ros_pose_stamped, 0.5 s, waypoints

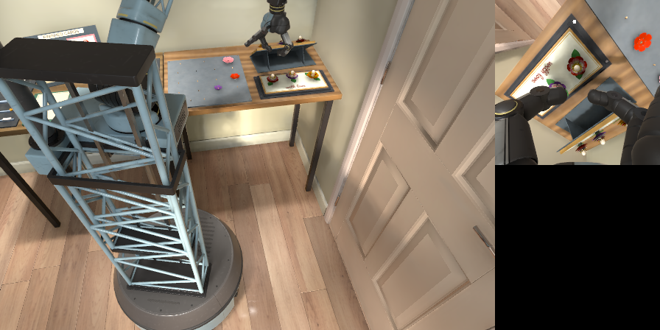R 671 -377 967, 1 -1 -100, 51 86 0, 29, tips 0 -27 158, 30 125 157, 0 25 160, -30 124 157. Camera -615 -398 1691, 65 7 -75, 11 -99 0
pose: {position: {x: 0.6707, y: -0.3770, z: 0.9667}, orientation: {x: 0.262, y: 0.965, z: -0.003, w: 0.006}}
gripper: {position: 0.0292}
thumb: {thumb_x: 0.0000, thumb_y: -0.0273, thumb_z: 0.1581}
index: {index_x: 0.0303, index_y: 0.1249, index_z: 0.1568}
middle: {middle_x: 0.0000, middle_y: 0.0252, middle_z: 0.1598}
ring: {ring_x: -0.0303, ring_y: 0.1242, ring_z: 0.1574}

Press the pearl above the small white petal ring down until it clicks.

pose: {position: {x: 0.6704, y: -0.3772, z: 1.0041}, orientation: {x: 0.262, y: 0.965, z: 0.000, w: 0.004}}
gripper: {position: 0.0294}
thumb: {thumb_x: 0.0000, thumb_y: -0.0270, thumb_z: 0.1585}
index: {index_x: 0.0303, index_y: 0.1249, index_z: 0.1570}
middle: {middle_x: 0.0000, middle_y: 0.0247, middle_z: 0.1596}
ring: {ring_x: -0.0303, ring_y: 0.1248, ring_z: 0.1573}
